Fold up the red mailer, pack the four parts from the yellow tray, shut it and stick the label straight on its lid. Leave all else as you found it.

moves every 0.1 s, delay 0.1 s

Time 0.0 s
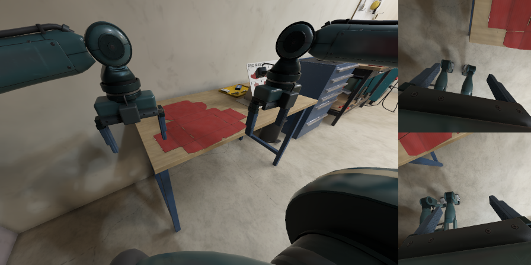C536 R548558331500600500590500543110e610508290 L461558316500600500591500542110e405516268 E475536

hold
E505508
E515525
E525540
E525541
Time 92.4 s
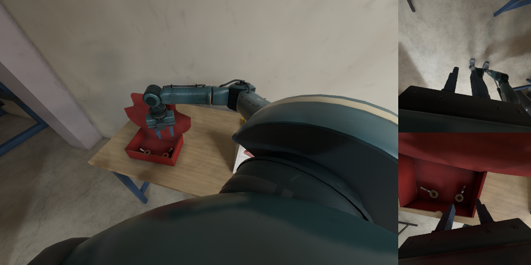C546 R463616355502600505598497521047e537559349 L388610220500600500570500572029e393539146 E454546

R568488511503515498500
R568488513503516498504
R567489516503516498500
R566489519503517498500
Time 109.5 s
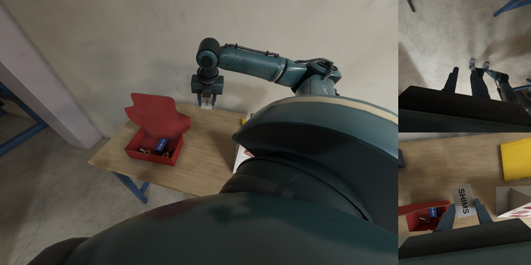C546 R503582368502595531600500492044e578542339 L388610220500600500570500572029e393539146 E454546

R444520474500503500500
R447532479499503500500
R450539486500503500500
R452544493500503501500
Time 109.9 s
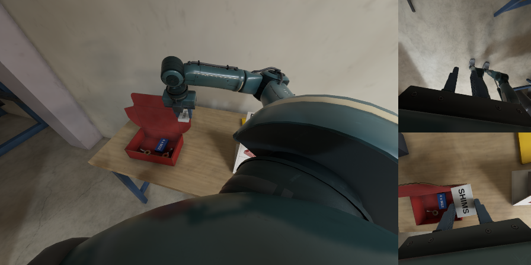C546 R481592358504595531599499488044e555551348 L388610220500600500570500572029e393539146 E454546

R452544499500503501500e456520501
R450542506
R448537512500502500500
R446531517500502500500
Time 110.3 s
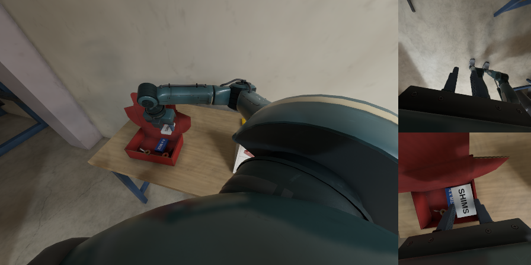C546 R459609358505595530599500484044e534559349 L388610220500600500570500572029e393539146 E454546

R444525520500502501500
R444522520500502501500
R449525519
R466539514501501501500
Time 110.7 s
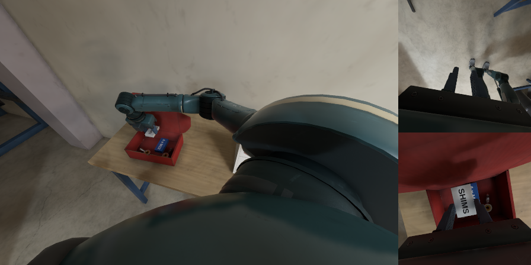C546 R436620365507595530598499481044e510564343 L388610220500600500570500572029e393539146 E454546

R485554508e476516480
R497557504e486518483
R501549502
R502534501
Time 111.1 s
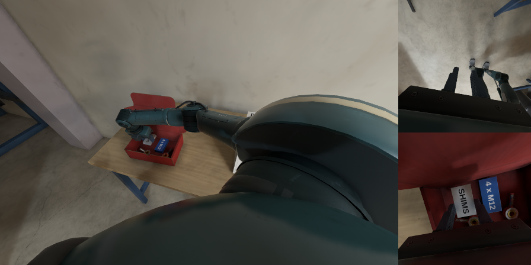C546 R429641368506595530598500480044e497570333 L388610220500600500570500572029e393539146 E454546

R501519502500500500510
R501508502
hold
hold
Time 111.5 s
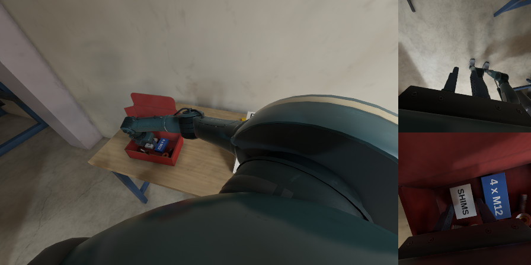C546 R429648368506595530598500480054e494574329 L388610220500600500570500572029e393539146 E454546

hold
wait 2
R500489500 L498490510501507500503
R499475500 L496480522502514500500
R499456501 L495470533503521500500
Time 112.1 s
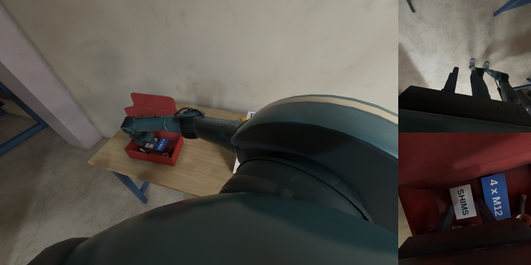C546 R429647368506595530598500480054e495573330 L388609221500600501572499569032e393539147 E454546

R500444500500498500500 L494464539504525500500
R500442498500491500500e516476520 L493461541505527500500
R501449496499482499497e517478518 L493461542505528500500
R502463494499474498500e519482516 L493461542505528501500
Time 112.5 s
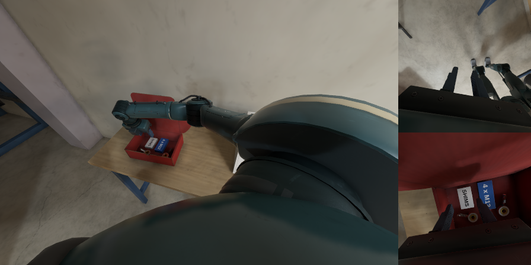C546 R429626368504595531599501485054e501566338 L385594236501600506591496540032e386535158 E454546

R502474492499470499497 L494461542505528501503
R503480492499468499500 L494461541505527500500e492482535
R503480492499467498500 L494461541504527500500
R504479492499468498500 L494461541504527501500
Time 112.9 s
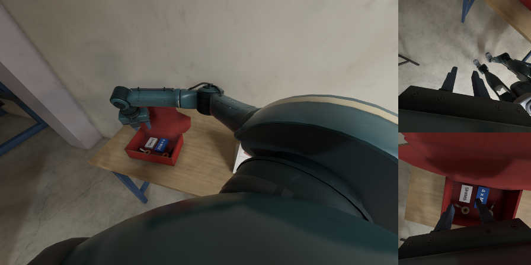C546 R430612365493595530596498527050e509559344 L383577254505599512600495500035e382529173 E454546

R504477493498468499496 L494461541505528501500
R504475493498467499500 L493461541505528500500
R504474493499468499500 L494463540505527500500
R504474493499468498500 L495470533504522501500
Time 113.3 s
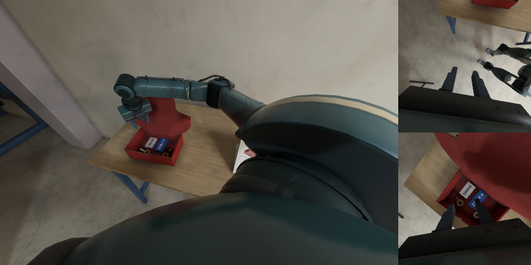C546 R432603361483596522573497569046e517555348 L380560271510598515592497460035e380522190 E454546

R504472494499467498497e510483505 L497478523503516501500
R504470494499467499500e508484504 L498488512
R504469494499467499500e505486503 L499496503501502500500
R504468495499468498500
